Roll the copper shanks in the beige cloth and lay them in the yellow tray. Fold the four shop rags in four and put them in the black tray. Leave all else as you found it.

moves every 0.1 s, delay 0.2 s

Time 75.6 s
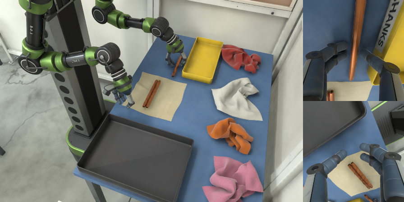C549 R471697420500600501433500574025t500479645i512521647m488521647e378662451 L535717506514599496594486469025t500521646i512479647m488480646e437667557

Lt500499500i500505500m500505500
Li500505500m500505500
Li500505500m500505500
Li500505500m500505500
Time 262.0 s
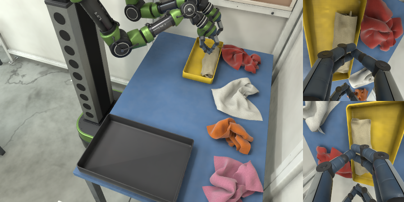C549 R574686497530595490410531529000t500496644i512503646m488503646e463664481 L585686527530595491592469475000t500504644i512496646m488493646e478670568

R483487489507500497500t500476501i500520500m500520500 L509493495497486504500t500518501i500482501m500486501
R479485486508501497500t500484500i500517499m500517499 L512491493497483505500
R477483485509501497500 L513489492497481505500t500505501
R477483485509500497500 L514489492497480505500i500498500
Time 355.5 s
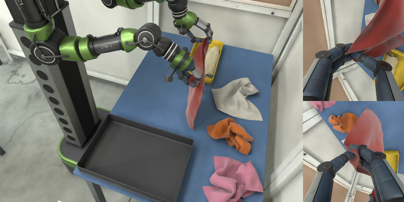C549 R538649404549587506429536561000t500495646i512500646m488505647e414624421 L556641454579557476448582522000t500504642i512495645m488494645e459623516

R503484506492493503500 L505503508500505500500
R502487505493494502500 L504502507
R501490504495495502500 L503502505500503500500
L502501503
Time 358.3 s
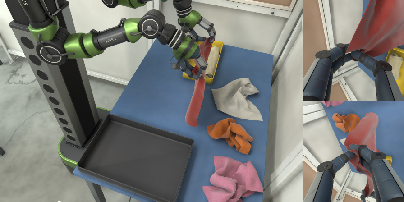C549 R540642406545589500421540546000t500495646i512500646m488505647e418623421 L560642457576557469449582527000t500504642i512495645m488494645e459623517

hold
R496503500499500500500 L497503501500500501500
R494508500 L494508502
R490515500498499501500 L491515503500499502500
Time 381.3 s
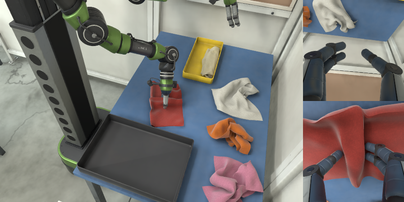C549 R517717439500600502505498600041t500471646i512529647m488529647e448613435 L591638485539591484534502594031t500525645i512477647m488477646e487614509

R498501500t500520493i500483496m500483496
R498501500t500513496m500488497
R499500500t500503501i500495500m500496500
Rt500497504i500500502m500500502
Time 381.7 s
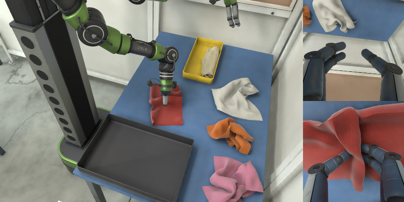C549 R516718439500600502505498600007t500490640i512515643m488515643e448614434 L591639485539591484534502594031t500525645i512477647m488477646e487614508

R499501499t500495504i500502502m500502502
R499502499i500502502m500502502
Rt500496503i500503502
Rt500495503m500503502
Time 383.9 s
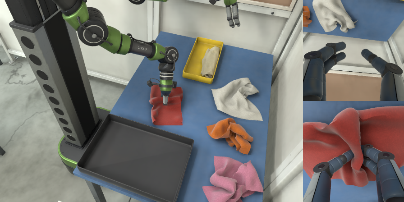C549 R516718439500600502505498600000t500494642i512508644m488508644e448613435 L591639485539591484534502594031t500525645i512477647m488477646e487614508

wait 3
R499495500
R498490500
R498482500499499500500
R498476500
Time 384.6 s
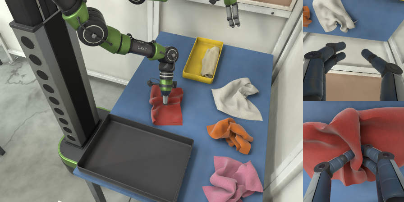C549 R516717439500600502505498600000t500495642i512508644m488507644e448614434 L591639485539591484534502594031t500525645i512477647m488477646e487614508

R498471499499498500500
R498470499i500487495
R498469499499498500500
R498469499499498500500
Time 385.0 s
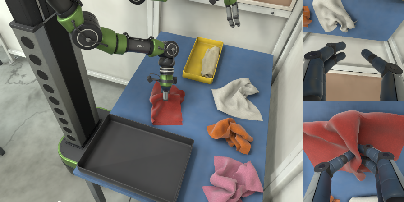C549 R516709439500600501504499600000t500495642i512508645m488507644e443616433 L591638485539591484534502594031t500525645i512477647m488477646e487614508

R498469498499497500500
R497470498500496500500t500514493m500489495
R497470497500495500500
R497470497500495500500i500487494
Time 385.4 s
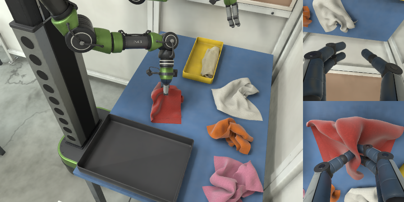C549 R516700439500600500501500600000t500495642i512508645m488507644e438618432 L591639485539591484534502594031t500525645i512477647m488477646e487614508

R496470496500495500500m500488495
R496470496500494500500
R496470496500494500500
R496470496500494500500
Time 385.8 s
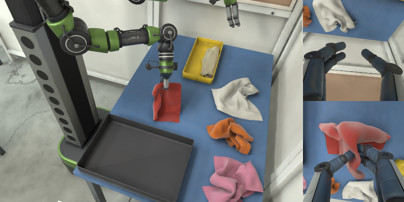C549 R515690438500600500495500600000t500495642i512508645m488507644e433620430 L591638485539591484534502594031t500525645i512477647m488477646e487614508

R497469496500495500500
R496470496500495500500
R497474497500496500500
R497480497500496500500
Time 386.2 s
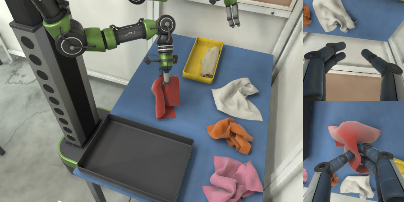C549 R514680437500600500489500599000t500495642i512508645m488507644e430621429 L591638485539591484534502594031t500525645i512477647m488477646e487614508

R498487498
hold
hold
hold
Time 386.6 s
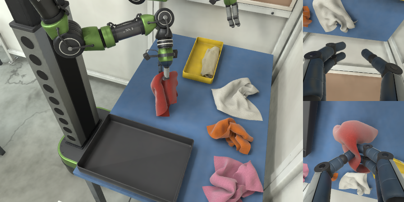C549 R514674436500600501485500599000t500495642i512508645m488507644e428621428 L591638485539591484534502594031t500525645i512477647m488477646e487614508

hold
hold
hold
hold
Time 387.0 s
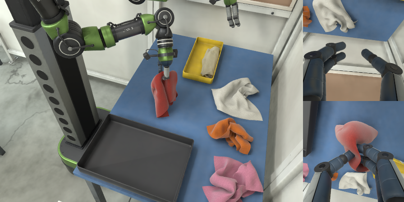C549 R514674436500600500485500599000t500495642i512508645m488507644e428621428 L591639485539591484534502594031t500525645i512477647m488477646e487614508

hold
hold
hold
hold
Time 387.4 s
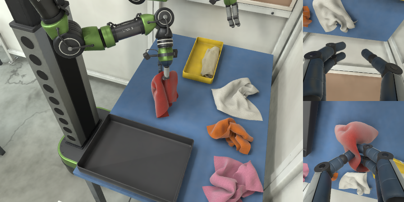C549 R514674436500600500485500599000t500495642i512508645m488507644e428621428 L591638485539591484534502594031t500525645i512477647m488477646e487614508

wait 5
R500494499500498500500 L495498500500502499500t500505500i500494500m500494500
R502487498500496500500 L491498500499505498500t500514500i500486500m500486500
R505477497500493500500 L486497500499508497500i500486500m500486500
R506469496499490500500 L482497499498510496500t500509500
R507464495499488500500 L480495499498512495500
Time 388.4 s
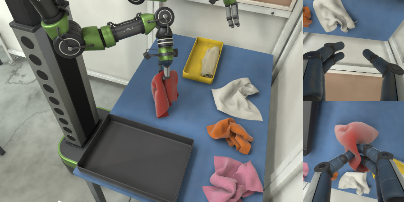C549 R514672436500600500483500599000t500495642i512508645m488507644e428621428 L591638485540590483536502593041t500530645i512471647m488472646e486615509

R508462494500487500500 L478496499497513495500
R508462494500488499500 L478496499497514495500
R508462495500488499500 L478496499497514495500
R508462495500487500500 L478495499498513494500
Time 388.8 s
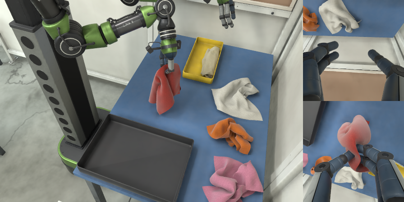C549 R517662434500600500471500596000t500495642i512508645m488507644e429621428 L585637485541588476547502588059t500539645i512462647m488462646e478618512

R508462495500487500500 L478495499498513494500
R508464494499487500500 L478495499497513494500
R508465494499487500500 L478496499497514495500
R508468494500487500500 L478496499497514495500
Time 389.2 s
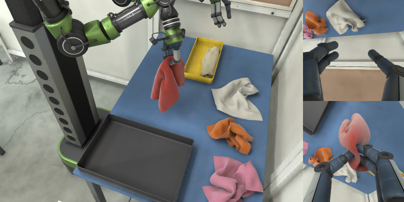C549 R520650433500600500458500591000t500495642i512508645m488507644e432620428 L578636484542585467560501580060t500539645i512462647m488462646e469621517

R508470494500487500500 L478496499497513494500
R508473494500487500500 L478496498497513494500
R508476494500486500500 L477496498497513494500
R508478494500486500500 L476496496496512494500
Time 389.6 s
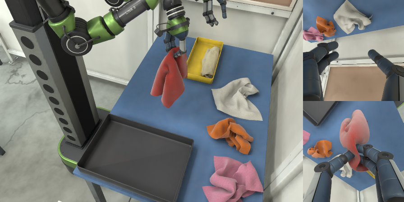C549 R523639431500600500445500583000t500495642i512508645m488507644e436619428 L571635484541581458572500570060t500539645i512462647m488462646e460623520

R509479494500486499500 L475497494494511494500
R509479493500486499500 L473498491492509494500
R508480494500486499500 L471499489490507494500
R509479494500486500500 L469500487489506494500
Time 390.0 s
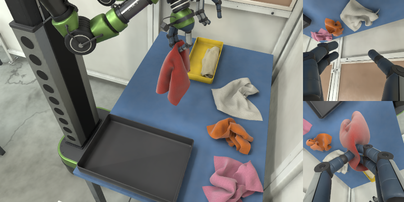C549 R526632429500600500433500574000t500495642i512508645m488507644e440618428 L564634482540576449580497559060t500539645i512462647m488462646e451624524

R508479494500486500500 L469500486488506494500
R508480493500486500500 L468500485487506494500
R509480494500485500500 L469500485487506494500
R509480494500485500500 L468501485487506494500
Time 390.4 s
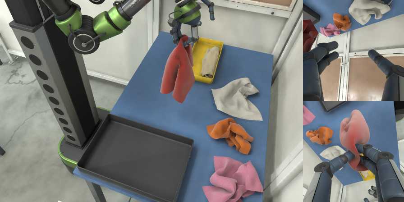C549 R529625427500600500422500562000t500495642i512508645m488507644e443616427 L555634478540567438585498553060t500539645i512462647m488462646e439623527

R509480494500486499500 L468501485488506494500
R509479494500486499500 L468501484488506494500
R508480494500486499500 L469500485488506494500
R507482494500488500500 L473500487489505495500
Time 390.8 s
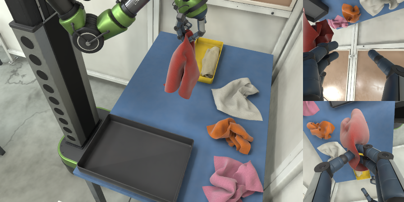C549 R532619425500600500413500548000t500495642i512508645m488507644e448615426 L545634473540555427588500548060t500539645i512462647m488462646e426621531

R505486495500491500500 L479500490491504496500
R502492497500494500500 L486500494
hold
R499498499
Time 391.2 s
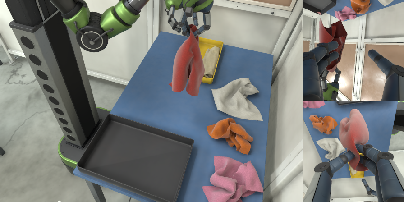C549 R535613423501600500407501536000t500495642i512508645m488507644e452612425 L536634469538543418590500543060t500539645i512462647m488462646e418618535

hold
R499499500
hold
hold
